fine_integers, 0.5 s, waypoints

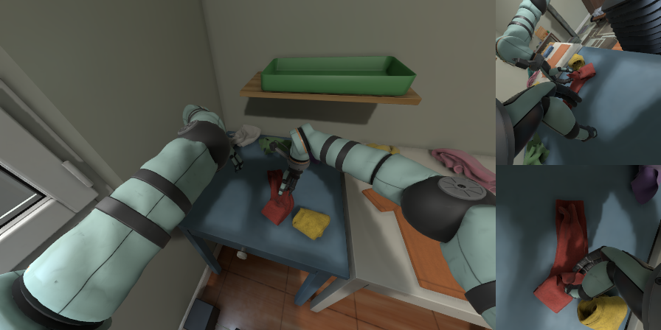R 576 46 794, -64 33 -70, 62 -32 -72, 25, tips 12 20 104, 18 58 105, 3 58 105. L 610 249 842, 0 0 -100, 15 99 0, 52, tips 13 -7 105, 18 -72 106, 3 -72 105. Base. Head 17 29. Camera 219 28 1258, 68 26 -68, 29 -96 -8
57586,4621,79367,-20541,-12521,5302,2541,1244,2039,10432,1788,5837,10515,314,5841,10502,60978,24929,84230,-2329,-31285,23,5221,1260,-693,10456,1786,-7152,10558,345,-7196,10525,0,0,0,3003,4998

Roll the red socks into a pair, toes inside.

57319,4707,81329,-22133,-13484,4198,3764,1235,1369,10433,1790,6471,10518,312,6475,10505,60971,24922,84235,-2329,-31286,36,5261,1263,-665,10456,1785,-7170,10558,348,-7164,10529,0,4,-1,2994,4999
